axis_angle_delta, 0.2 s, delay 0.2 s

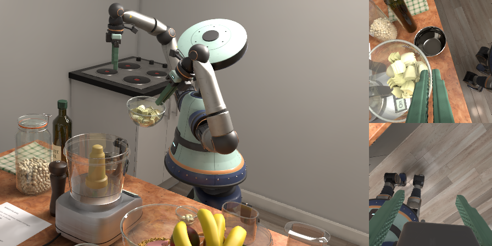R 382 -232 1310, 0 0 -100, 0 -100 0, 80. L 277 320 1333, 42 -39 -82, -80 -58 -13, 5. Camera 600 1964 1901, -23 -91 -36, -97 21 8

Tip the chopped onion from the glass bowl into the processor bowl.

right position: 0.0 0.0 0.0
left position: 7.5 2.9 3.8; rotation: -0.63 -0.14 0.77 17.8; gripper: 0.0
